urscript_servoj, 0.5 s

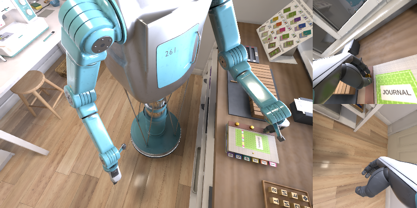R joints -22 18 7 79 2 -48 7, 144 -444 619, -51 -20 -84, 86 -24 -46, 40, tips 15 19 125, 21 74 125, 4 75 126. L joints 37 5 -30 60 -18 -85 88, 553 237 810, 0 0 -100, -47 -88 0, 11, tips 16 -34 124, 24 -60 125, 6 -60 125. Torso joints 382. Base. Camera 396 -347 1464, -41 37 -84, 67 74 0
servoj([-0.3906, 0.3178, 0.1204, 1.3812, 0.0290, -0.8300, 0.1185]) # right
rq_move(149) # right
set_thumb([0.015, 0.019, 0.125]) # right
set_index([0.021, 0.074, 0.125]) # right
set_middle([0.004, 0.075, 0.126]) # right
servoj([0.6487, 0.0850, -0.5253, 1.0507, -0.3065, -1.4892, 1.5275]) # left
rq_move(226) # left
set_thumb([0.016, -0.034, 0.124]) # left
set_index([0.024, -0.060, 0.125]) # left
set_middle([0.006, -0.060, 0.125]) # left
set_torso([0.382])
set_base([0.000, 0.000, 0.0000])

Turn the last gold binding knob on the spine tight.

servoj([-0.3923, 0.3185, 0.1209, 1.3860, 0.0305, -0.8326, 0.1181]) # right
rq_move(147) # right
set_index([0.021, 0.074, 0.126]) # right
servoj([0.5376, 0.4410, -0.6600, 1.3725, 0.2060, -1.0074, 0.7194]) # left
rq_move(255) # left
set_thumb([0.016, -0.043, 0.122]) # left
set_index([0.023, -0.056, 0.123]) # left
set_middle([0.006, -0.056, 0.124]) # left
set_torso([0.381])
set_base([0.000, 0.000, -0.0001])
